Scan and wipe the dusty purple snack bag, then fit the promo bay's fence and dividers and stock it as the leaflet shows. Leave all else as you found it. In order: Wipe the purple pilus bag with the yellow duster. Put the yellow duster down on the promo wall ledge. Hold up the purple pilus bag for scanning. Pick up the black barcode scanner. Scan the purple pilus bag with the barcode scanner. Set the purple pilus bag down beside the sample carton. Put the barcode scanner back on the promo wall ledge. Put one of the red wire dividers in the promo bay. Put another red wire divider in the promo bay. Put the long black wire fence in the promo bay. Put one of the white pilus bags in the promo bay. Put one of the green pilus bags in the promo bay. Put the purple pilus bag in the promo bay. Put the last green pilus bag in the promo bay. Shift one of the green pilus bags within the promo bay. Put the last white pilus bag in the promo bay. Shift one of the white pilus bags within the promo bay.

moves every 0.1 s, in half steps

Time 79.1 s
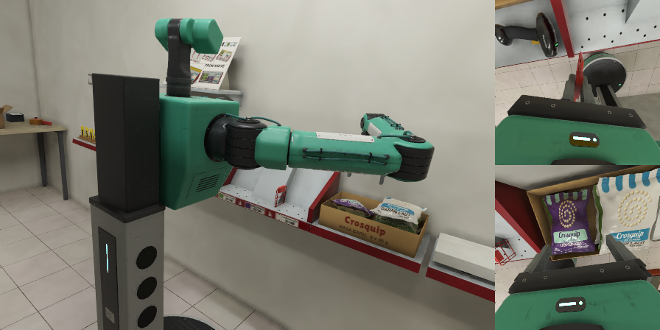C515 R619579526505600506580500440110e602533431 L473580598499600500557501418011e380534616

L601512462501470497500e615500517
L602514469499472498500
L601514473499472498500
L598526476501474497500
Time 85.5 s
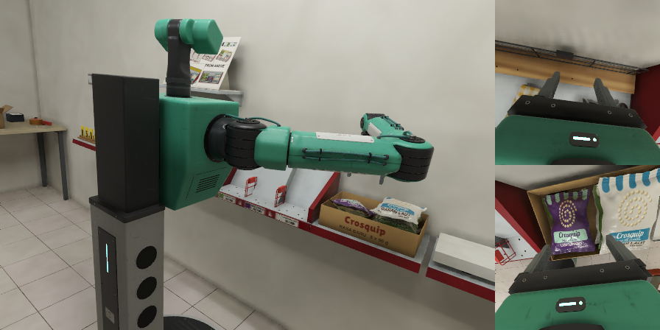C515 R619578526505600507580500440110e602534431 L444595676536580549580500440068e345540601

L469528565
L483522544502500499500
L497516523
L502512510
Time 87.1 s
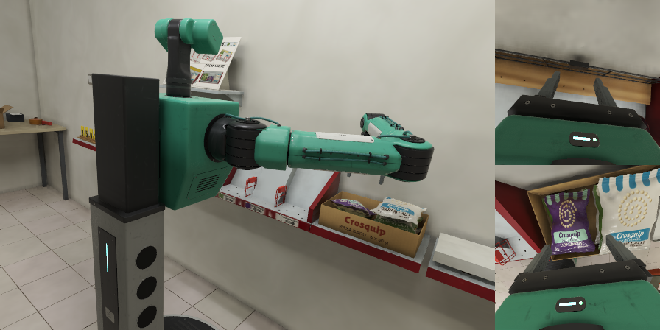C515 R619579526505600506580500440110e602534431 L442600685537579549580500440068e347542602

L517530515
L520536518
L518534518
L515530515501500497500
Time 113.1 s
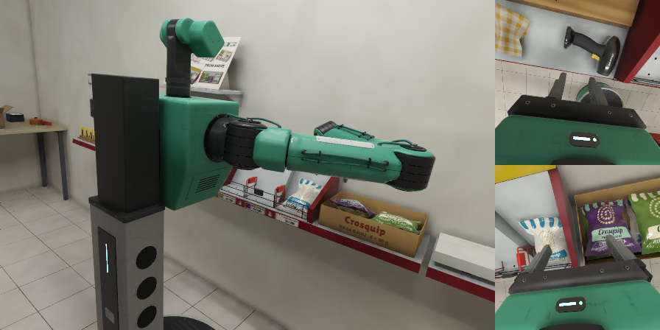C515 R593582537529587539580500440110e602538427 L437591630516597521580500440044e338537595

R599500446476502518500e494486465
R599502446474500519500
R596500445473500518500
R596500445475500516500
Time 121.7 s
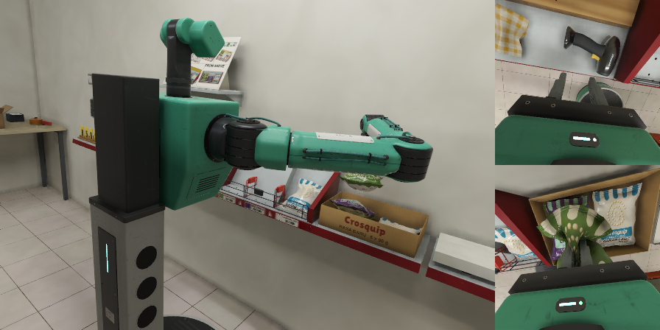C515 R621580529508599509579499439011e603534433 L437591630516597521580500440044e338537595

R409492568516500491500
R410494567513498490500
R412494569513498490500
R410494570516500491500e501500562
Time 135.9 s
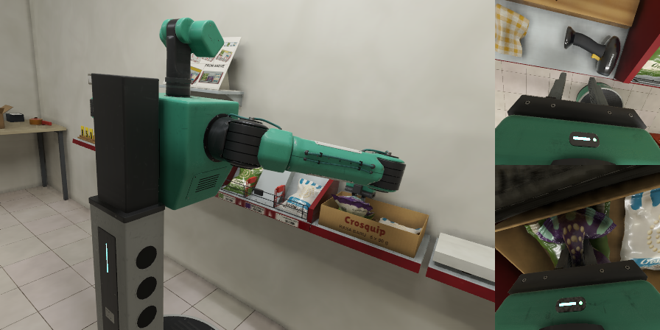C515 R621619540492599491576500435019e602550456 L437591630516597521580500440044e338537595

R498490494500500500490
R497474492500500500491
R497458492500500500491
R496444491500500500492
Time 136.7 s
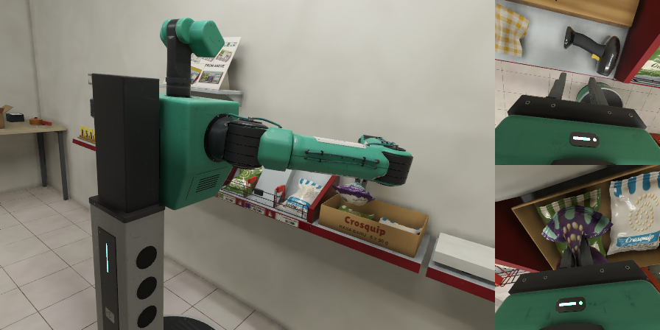C515 R620600537492599491576500435012e603544451 L437591630516597521580500440044e338537595

R495476494498500501494e500492500
R498490497500500500500e500500503
Re500500507
hold
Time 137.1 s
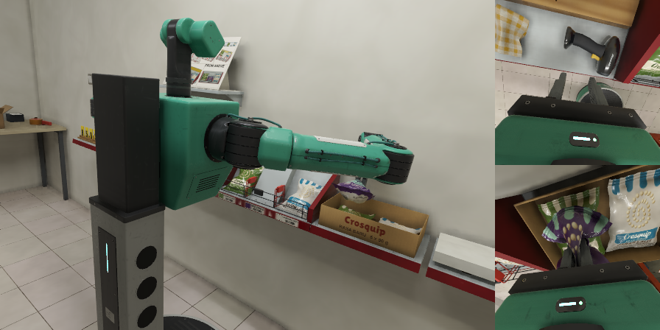C515 R620599537492599490576500435011e603542451 L437591630516597521580500440044e338537595

hold
hold
R499498498
hold
hold
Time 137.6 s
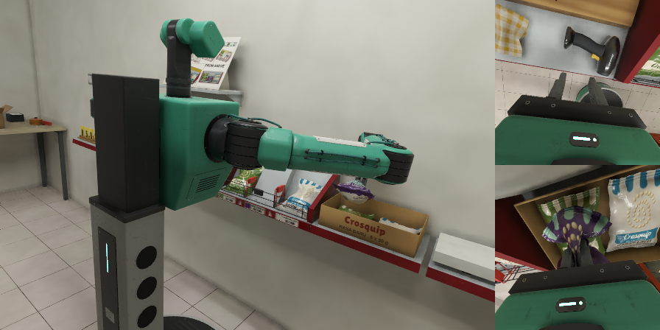C515 R620599537492599491576500435011e603542451 L437591630516597521580500440044e338537595

hold
hold
hold
hold
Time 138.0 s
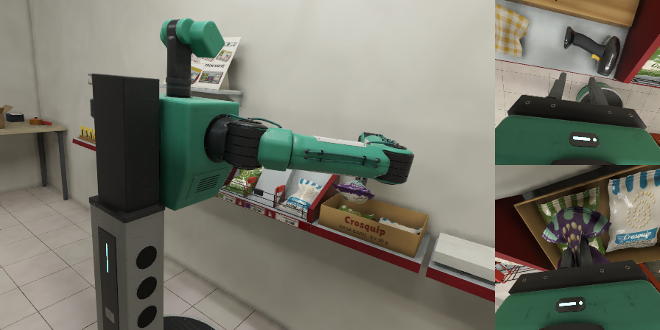C515 R620599537492599490576500435011e603542451 L437591630516597521580500440044e338537595

R492478499506502495500
R483456498516504491500
R473436498523506488500
R462430503528506484500
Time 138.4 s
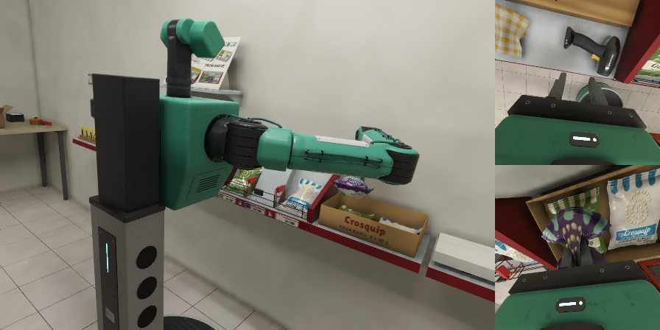C515 R617591537498600501574502433011e603540444 L437591630516597521580500440044e338537595

R452434513531506482500
R444444525533506480500
R436458535531506482500e500488483
R427470542531506482500
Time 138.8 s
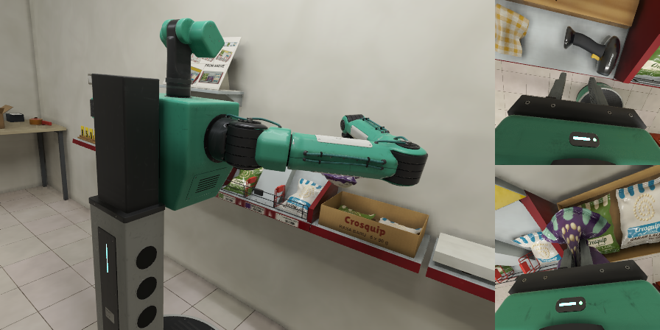C515 R605579542513596523572507431011e603538437 L437591630516597521580500440044e338537595

R422478546534506482500
R420480550534506482500
R420482550533506480500
R420482550531506482500
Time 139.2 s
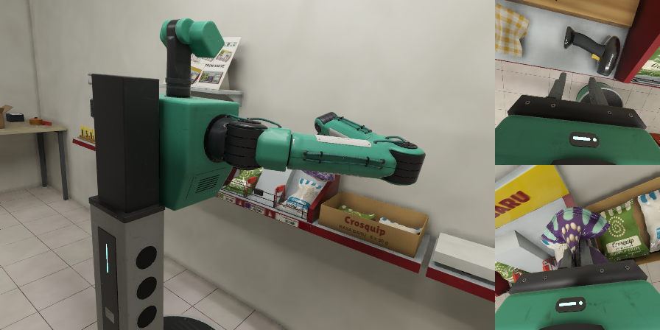C515 R588575553528585544570514430011e603539441 L437591630516597521580500440044e338537595

R420480550531508482500
R422480549533508480500e497512570
R420480547533506480500e495512574
R418478547533506480500e491520584
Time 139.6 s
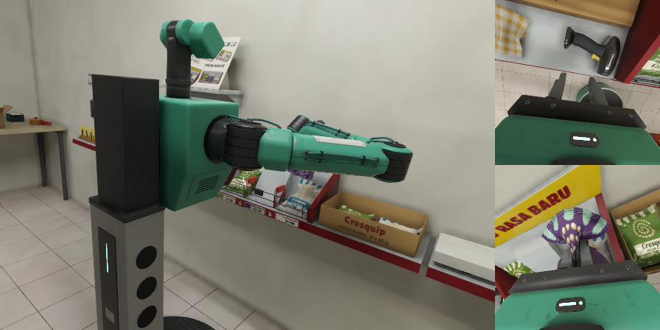C515 R572571564542568560568520430011e603542455 L437591630516597521580500440044e338538595

R418480547534506482500e480524597
R417480549534506482500e473528605
R417484552534506482500e464530612
R418492554534506485500e454534612
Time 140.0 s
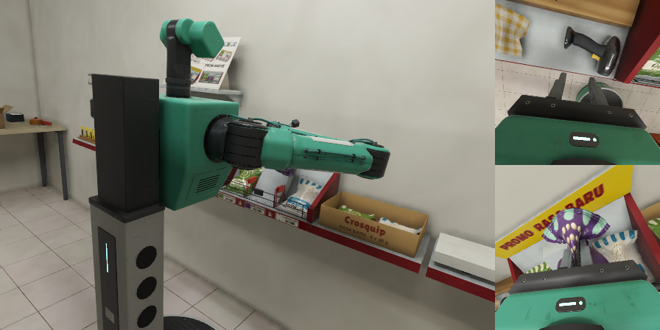C515 R556568573552548571568527432011e597547477 L437591630516597521580500440044e338537595

R427506549533506488500e453540595
R440522543530504490500e455546574
R465538524524502489500e472542539
R489548506519500488500e487536510
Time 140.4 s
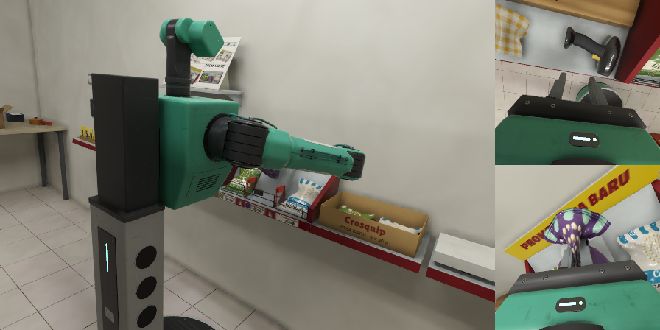C515 R541572584558524578569536437011e588556493 L437591630516597521580500440044e338537595

R507552492513500490500e497534490
R513548488508500494500e503530480
R515550486505498494500e503524480
R512548489501498492500
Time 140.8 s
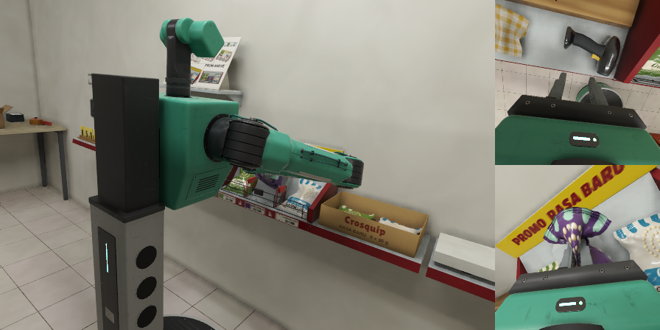C515 R543583583559515579571537440011e588562490 L437591630516597521580500440044e338537595

R498544501493498488500
R484540512487498482500
R473534518483496478500e477500540
R473528518481496474500e477492542
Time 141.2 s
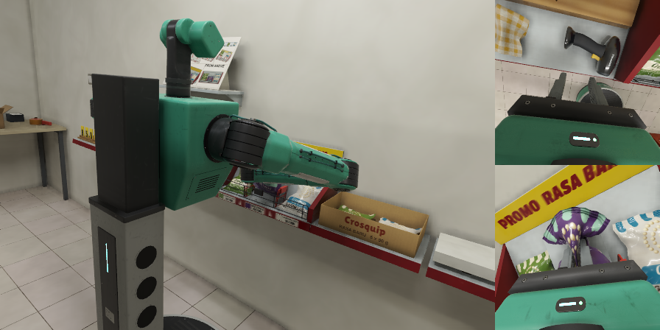C515 R540593585559513579576522439011e585565494 L437591630516597521580500440044e338537595

R476524518479496476500e477492540
R480524517478496481500e480494533
R491526512480496490500e489496518
R500526507486498498500e496500505
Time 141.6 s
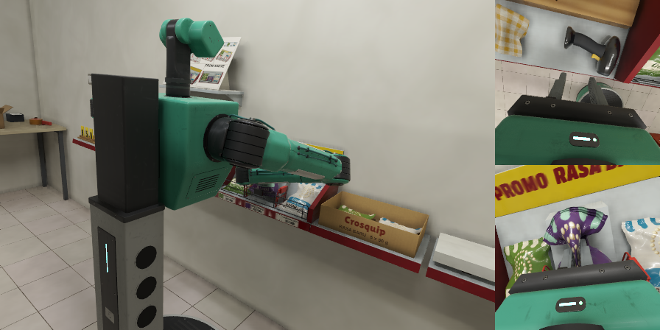C515 R536597588559516579580503440012e581563500 L437591630516597521580500440044e338537595

R505518504491500502500
hold
hold
hold
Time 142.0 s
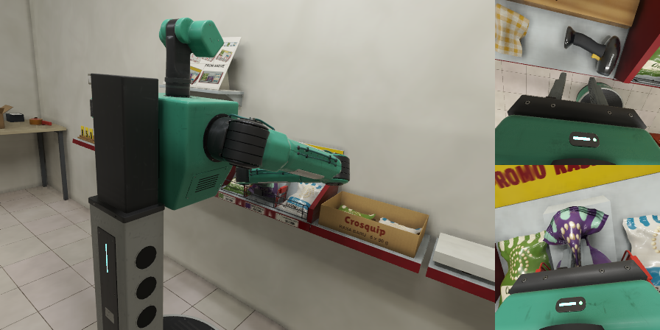C515 R536600589559520578580500440012e581563501 L437591630516597521580500440044e338537595

hold
hold
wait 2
R506504498505500506500
R508504497511502514500
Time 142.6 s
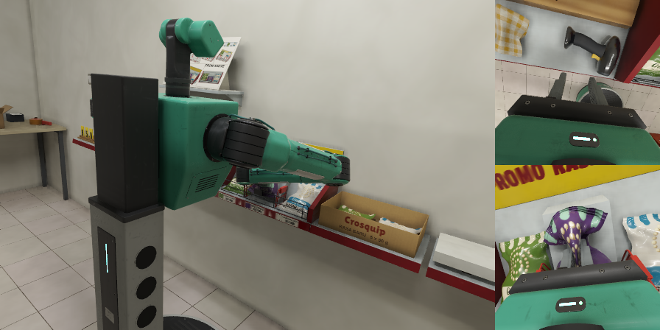C515 R537600589559520578580503439012e581563500 L437591630516597521580500440044e338537595

R508504497515504516500
R508504497514504515500
R507508500505502506500
R504510502495498496500
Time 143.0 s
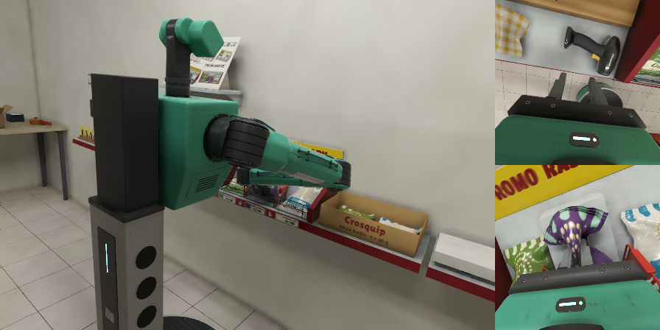C515 R537600588559520578578512438012e582567498 L437591630516597521580500440044e338537595

R502512503490496490500e497490510
R502512503490498490500e497488512
R502510503492498493500
hold
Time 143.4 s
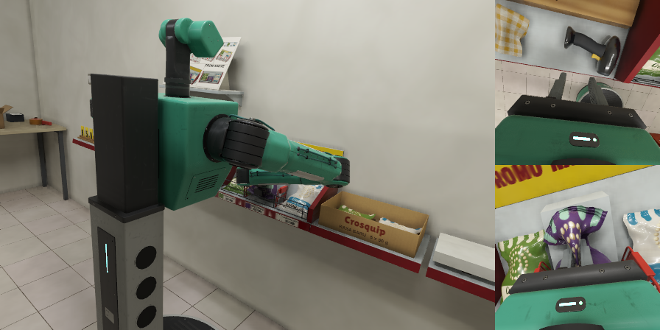C515 R537601589559521578580503440012e581565500 L436591630516597521580500440044e338537595

hold
hold
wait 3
R506506501501500502540
R506506501501500502540
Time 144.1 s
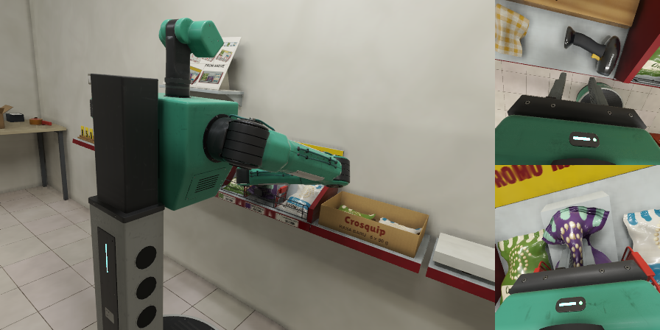C515 R537601589558521578580503440017e581565500 L437591630516597521580500440044e338537595

R506504501500500500540
R503500500500500500540
R502498499501500502537
hold
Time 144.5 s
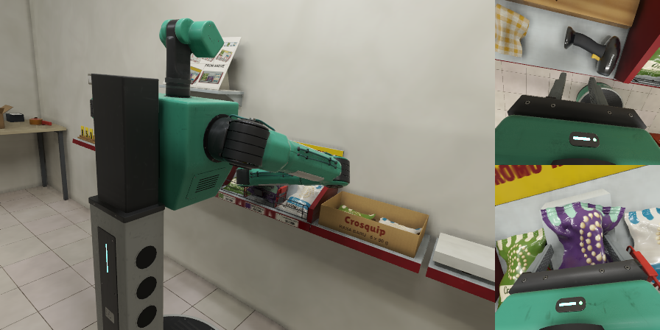C515 R537602589558521578580503440109e581565500 L437591630516597521580500440044e338537595

hold
hold
R503498498
R495494486
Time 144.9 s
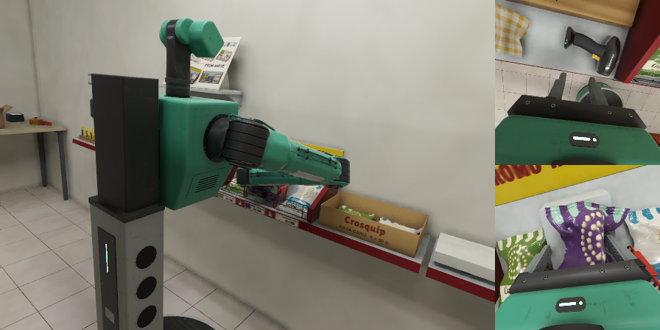C515 R537602589558521578580503440109e581565500 L437591630516597521580500440044e338537595

R484492472
R473488460e497504502
R468486454500500500500e496500505
R472480456494500505500
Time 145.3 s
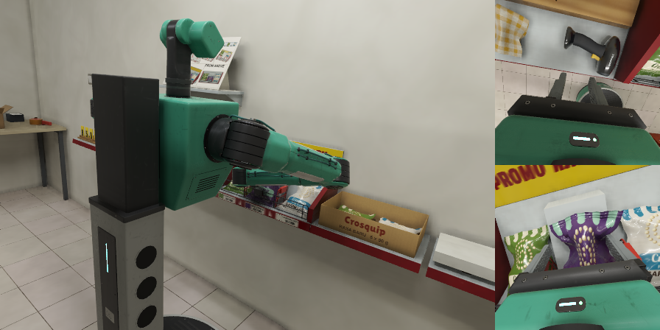C515 R532600582558522578580503440110e581566500 L437591630516597521580500440044e338537595

R480476463486500511500
R490472473476500515500
R498472481472500519500
R502472486470500520500e516472491
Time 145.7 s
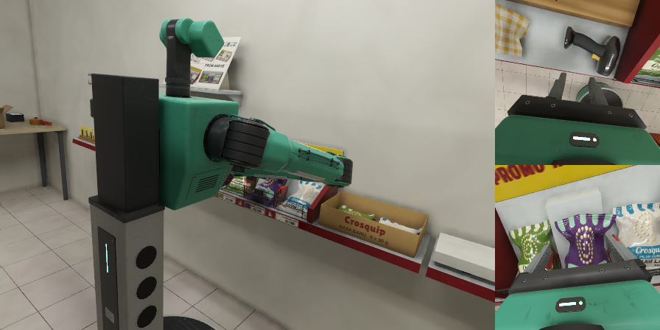C515 R529595576555539574580502440110e583563498 L437591630516597521580500440044e338537595

R502470486470500520500e515470494
R502470486470500520500e512474493
R501470484472498519500e511478492
R500474487478498517500e508480494
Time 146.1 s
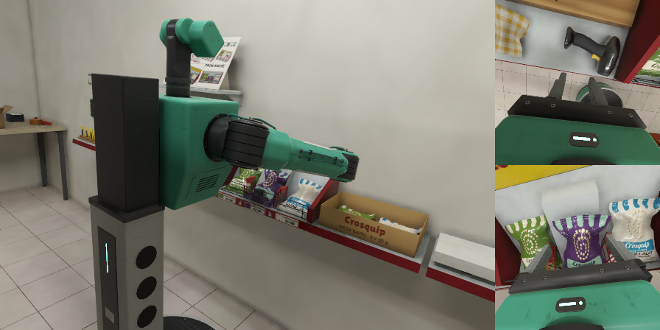C515 R529589574547562563580500440110e586557496 L437591630516597521580500440044e338537595

R502482489484500512500
R502490493490500507500
hold
R500498497
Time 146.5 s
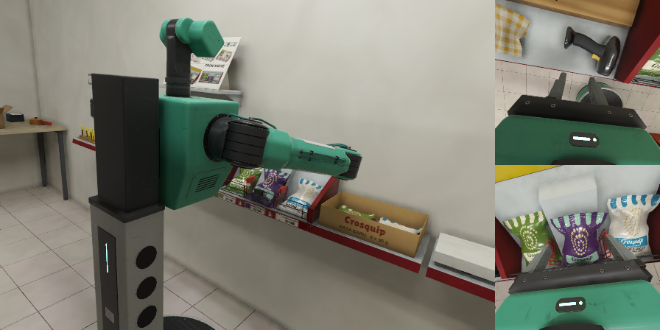C515 R529587572543570557580500440110e587556496 L437591630516597521580500440044e338537595

hold
hold
hold
hold
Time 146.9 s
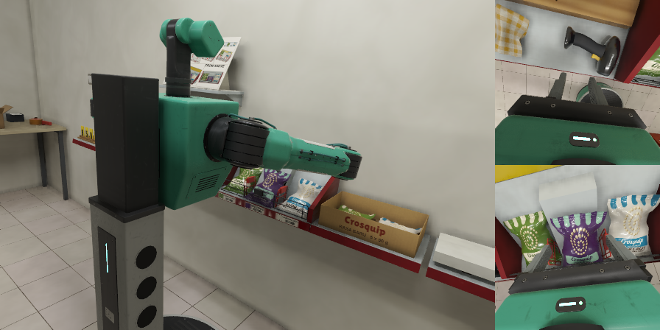C515 R529587572543570557580500440110e587556496 L437591630516597521580500440044e338537595

hold
R501498494
hold
hold
hold
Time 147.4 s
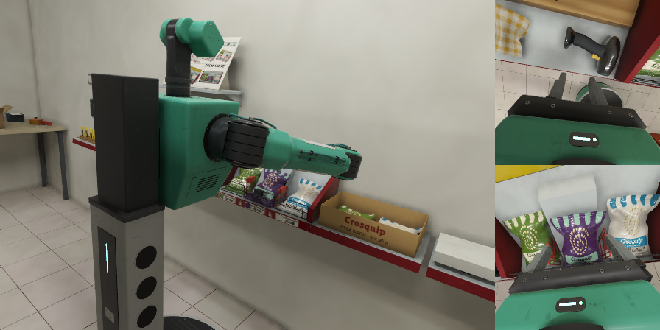C515 R529587572543570557580500440110e587556496 L437591630516597521580500440044e338537595

R506504505494500505460
R513508510486500511460
R520512517478500517460
R524516522473500520462
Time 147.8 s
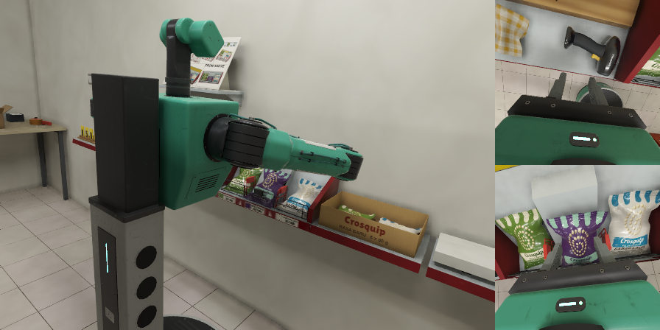C515 R532589575536580548580500440054e587556495 L437591630516597521580500440044e338537595

R525516524470500523500
R525516524468500524500
R525516524471500524500 L500498497
R525516524474500522500e492498513
